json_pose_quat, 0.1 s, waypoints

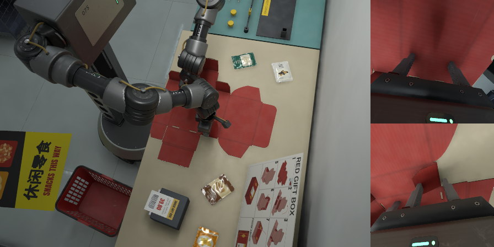R 579 -94 41, 1 0 -100, 19 -98 0, 50. L 453 21 15, 0 0 -100, -98 -19 0, 84. Base. Camera 838 -539 1288, -26 31 -91, 88 47 -9
{"right": {"position": [0.579, -0.094, 0.041], "rotation": [0.001, 0.996, 0.093, 0.004], "gripper": 0.050}, "left": {"position": [0.453, 0.021, 0.015], "rotation": [0.001, -0.770, 0.638, 0.001], "gripper": 0.084}, "base": [0.000, 0.000, 0.000]}

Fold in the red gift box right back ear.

{"right": {"position": [0.579, -0.089, 0.021], "rotation": [0.000, 0.996, 0.089, 0.002]}, "left": {"position": [0.454, 0.021, 0.006], "rotation": [0.002, -0.769, 0.639, 0.000], "gripper": 0.085}}
